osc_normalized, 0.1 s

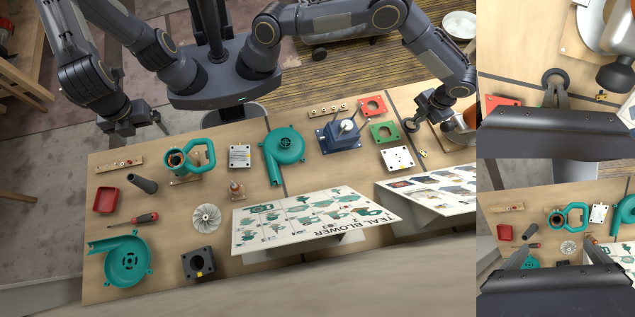R 380 -224 337, 1 -1 -100, 0 100 -1, 110. L 387 678 39, 0 0 -100, 98 18 0, 6. Base. Camera 713 30 888, -36 -3 -93, 18 98 -10

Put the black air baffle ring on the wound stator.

[0.000, 0.000, 0.000, 0.000, 0.000, 0.000, -1.00, -0.003, 0.000, -0.036, 0.000, 0.000, 0.000, 0.85, 0.000, 0.000, 0.000]
